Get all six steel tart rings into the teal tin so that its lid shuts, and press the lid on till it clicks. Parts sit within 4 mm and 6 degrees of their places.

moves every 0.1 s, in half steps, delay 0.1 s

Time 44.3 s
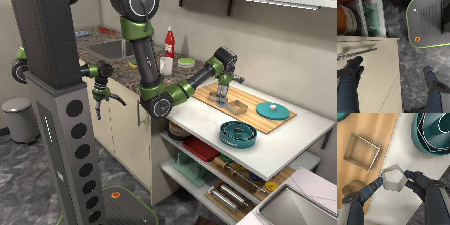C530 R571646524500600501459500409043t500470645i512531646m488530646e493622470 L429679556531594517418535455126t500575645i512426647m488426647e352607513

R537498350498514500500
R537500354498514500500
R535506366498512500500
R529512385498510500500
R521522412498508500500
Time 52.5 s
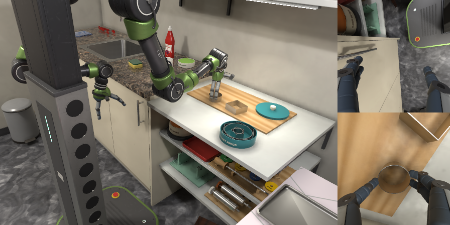C530 R570659569500600500465500406063t500460645i512540646m488540646e505615491 L429679556531594517418535455126t500575645i512426647m488426647e352607513

R500452498t500512499
R501440494
R502436476
R506440452500498500500
R510456416500494500500
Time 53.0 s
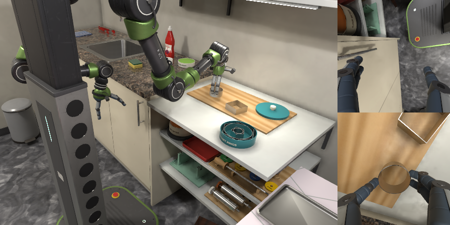C530 R570650568500600500465500406063t500460645i512540646m488540646e506615491 L429679556531594517418535455126t500575645i512426647m488426647e352607513

R513470385500490500500
R517484361500490500500
R519492349500488500500
R520496345498488500500
R520498345498488500500
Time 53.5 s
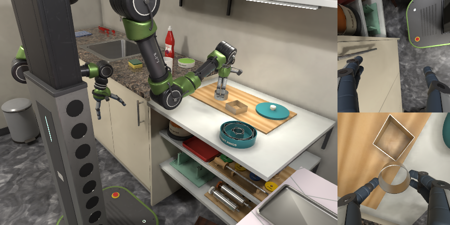C530 R573645546500600501471501404063t500460645i512540646m488540646e503618482 L429679556531594517418535455126t500575645i512426647m488426647e352607513

R518498345498488500500
R518498345500490500500
R518498345500488500500
R518500345500488500500
R520500345498488500500
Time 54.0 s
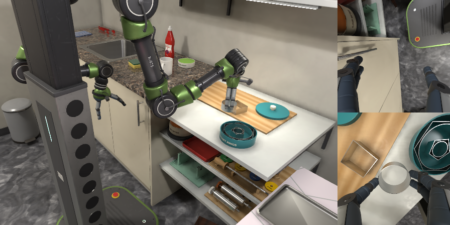C530 R577645517500600501478501402063t500460645i512540646m488540646e499621471 L429679556531594517418535455126t500575645i512426647m488426647e352607513

R519502349498490500500
R517506363498490500500
R514510383498492500500
R509522410
R506528438498496502500
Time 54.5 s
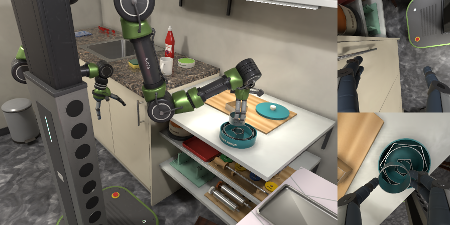C530 R581646492501600501484501401063t500460645i512540646m488540646e498622465 L429679556531594517418535455126t500575645i512426647m488426647e352607513

R502526464
hold
hold
hold
hold
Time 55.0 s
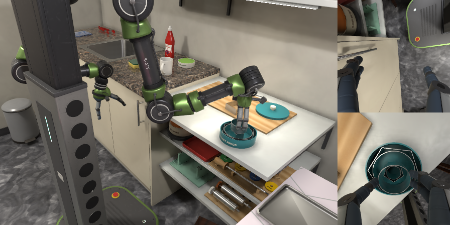C530 R581650484500600500486500401063t500460645i512540646m488540646e497622463 L429679556531594517418535455126t500575645i512426647m488426647e352607513

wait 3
R498498502
hold
hold
R500500502
R500504502
R500510502
R498516502
R498524500
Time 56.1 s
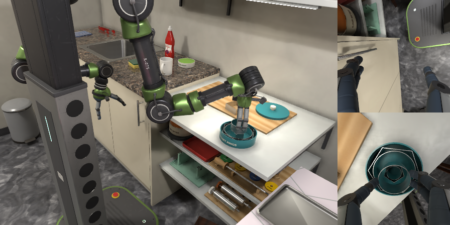C530 R582651485500600500486499401063t500460645i512540646m488540646e497622463 L429679556531594517418535455126t500575645i512426647m488426647e352607513

R498532500
R498538500
R498540500
R498534500
R498528500
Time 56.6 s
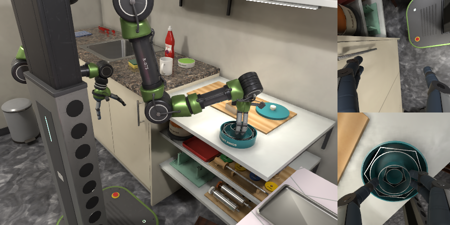C530 R582657485500600500486499401063t500460645i512540646m488540646e496622463 L429679556531594517418535455126t500575645i512426647m488426647e352607513

hold
hold
hold
hold
hold
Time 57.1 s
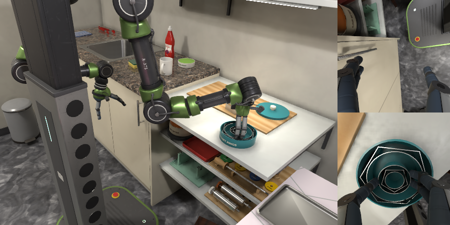C530 R582661485500600500486500401064t500459645i512541647m488541647e495622463 L429679556531594517418535455126t500575645i512426647m488426647e352607513

R498500500t500506500i500495500m500495500
R498502500t500501500i500499500m500500501
R498500500t500499500i500502500m500502500
R498496500t500497500i500503500m500503500
R498482500t500496500i500504500m500504500
R500464500t500491500i500507500m500507500
R501444504500498500500t500484500i500515500m500515500
R502434514500494500500t500485500i500514500m500514500
R507440546500484500500
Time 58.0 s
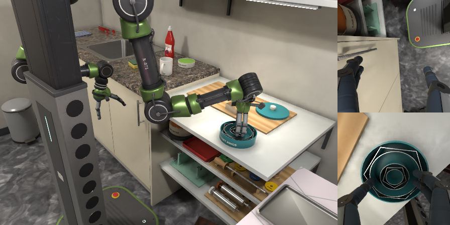C530 R582657485500600500486500401082t500450645i512549647m488549647e496622463 L429679556531594517418535455126t500575645i512426647m488426647e352607513

R513452579502474500500
R522470613502462500500
R524484636502454500500
R528492649500450500500
R527496655500448500500
